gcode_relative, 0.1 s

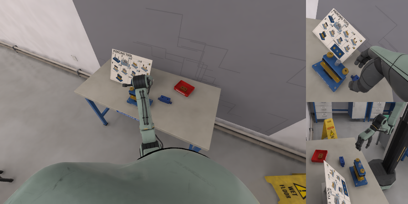R 576 372 1060, 9 4 -99, 94 33 10, 60, tips 19 16 148, 31 96 150, 8 96 150, -13 49 80. Base. Camera 94 36 1713, 51 29 -81, 49 -87 0

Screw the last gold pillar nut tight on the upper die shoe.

M2
